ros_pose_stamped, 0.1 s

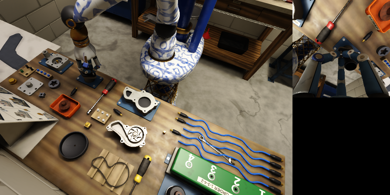R 413 -214 116, 1 0 -100, 23 -97 0, 8, tips 0 -12 146, 10 6 146, -11 6 146. Base. Camera 753 231 671, -50 -22 -84, -47 88 5
pose: {position: {x: 0.4127, y: -0.2139, z: 0.1160}, orientation: {x: -0.993, y: -0.118, z: -0.003, w: 0.000}}
gripper: {position: 0.0078}
thumb: {thumb_x: 0.0000, thumb_y: -0.0120, thumb_z: 0.1455}
index: {index_x: 0.0098, index_y: 0.0058, index_z: 0.1456}
middle: {middle_x: -0.0107, middle_y: 0.0062, middle_z: 0.1456}
base: {forward: 0.0000, left: 0.0000, turn_left: 0.000}

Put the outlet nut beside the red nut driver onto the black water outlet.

pose: {position: {x: 0.4020, y: -0.2231, z: 0.0996}, orientation: {x: -0.998, y: -0.062, z: 0.001, w: -0.001}}
gripper: {position: 0.0000}
thumb: {thumb_x: 0.0000, thumb_y: -0.0030, thumb_z: 0.1408}
index: {index_x: -0.0022, index_y: -0.0012, index_z: 0.1380}
middle: {middle_x: 0.0010, middle_y: -0.0006, middle_z: 0.1382}
base: {forward: -0.0002, left: 0.0001, turn_left: 0.000}
